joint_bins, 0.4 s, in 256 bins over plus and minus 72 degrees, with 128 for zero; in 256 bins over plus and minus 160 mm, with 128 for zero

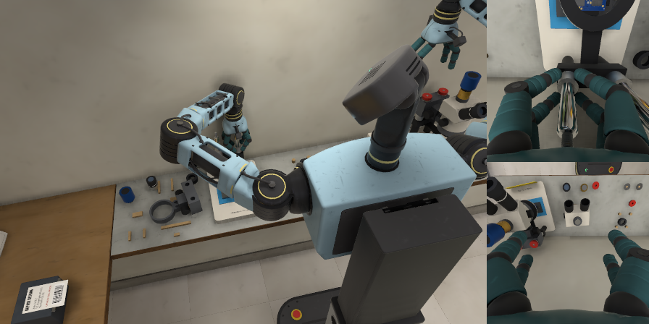R joints 147 61 -110 100 123 -115 -48, 381 -304 1291, 0 0 -100, 0 100 0, 101, tips 18 -59 131, 19 59 131, -19 59 131, -19 -59 131. L joints 104 49 -115 92 100 -76 -50, 512 256 990, -1 0 -100, 0 100 0, 14, tips 19 15 131, 19 -15 131, -19 -16 131, -19 16 131. Torso joints 756. Base. Camera -395 339 1875, 68 -7 -73, -19 -98 -8

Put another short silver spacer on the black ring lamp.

128 128 128 128 128 128 128 232 128 128 128 128 128 128 128 128 128 128 128 128 134 129 132 129 131 119 124 32 128 128 128 128 128 128 128 128 128 128 128 128 128 128 128 128
